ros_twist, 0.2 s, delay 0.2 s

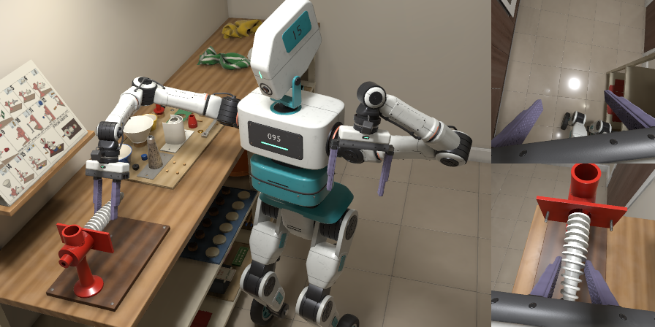R 594 -349 172, 45 15 -88, 24 -97 -4, 47. L 296 345 323, 30 0 -96, 48 -86 15, 128. Base. Camera 1448 822 1264, -67 -48 -56, -55 83 -7

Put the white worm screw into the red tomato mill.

right_twist: {linear: {x: 0.021, y: 0.005, z: 0.002}, angular: {x: 0.00, y: 0.00, z: 0.00}}
right_gripper: {position: 0.037}
left_twist: {linear: {x: 0.000, y: 0.000, z: 0.000}, angular: {x: 0.00, y: 0.00, z: 0.00}}
left_gripper: {position: 0.128}
cmd_vel: {linear: {x: 0.000, y: 0.000}, angular: {z: 0.00}}
